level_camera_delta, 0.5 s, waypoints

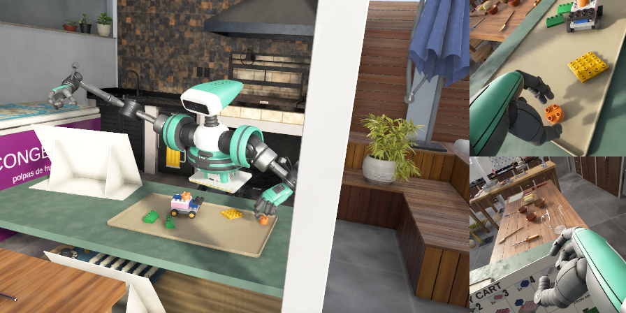R -708 229 1537, 57 57 -59, -72 1 -69, 22, tips 16 21 106, 17 73 107, 6 44 74, -10 40 66, -22 39 59. L 148 528 1224, -14 97 22, 85 1 52, 42, tips 15 -18 124, 24 -75 126, 7 -75 125, -10 -40 66, -21 -39 60. Base. Camera 568, 2 25 97, 100 -7 0

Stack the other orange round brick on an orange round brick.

R500500500500500500501t500500500m500500500r500500500l500500499 L499516500500500500499t500498500i500502500m500502500r500500500l500500500 B500500500
